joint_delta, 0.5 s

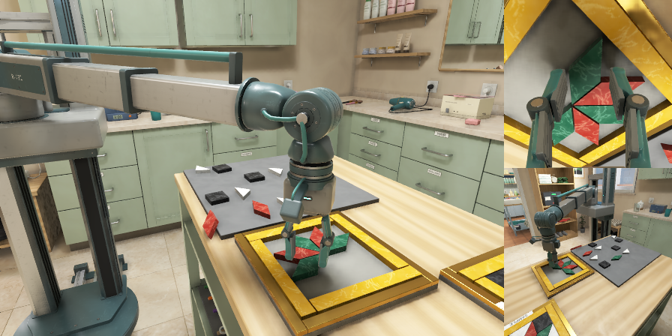R joints -39 86 206 214 -1 -86 83, 734 548 48, 1 -1 -100, -69 -72 0, 42. Torso joints 671. Base. Camera 1094 316 346, -88 34 -33, 37 93 -3

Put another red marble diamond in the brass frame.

R487515486486459472285500 B500500500
